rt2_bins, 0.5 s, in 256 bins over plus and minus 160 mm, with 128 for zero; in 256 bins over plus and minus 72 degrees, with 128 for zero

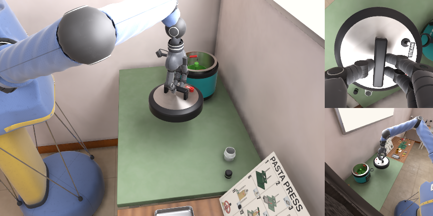R 704 -331 256, 1 0 -100, 75 66 0, 17, tips 0 -19 176, 15 21 178, -15 20 178. Base. Camera 393 -1173 916, 21 72 -66, 95 -31 -3

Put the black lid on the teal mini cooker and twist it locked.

0 146 149 164 128 128 185 251 128 128 128 128 128 128 128 128 128 128 128 128
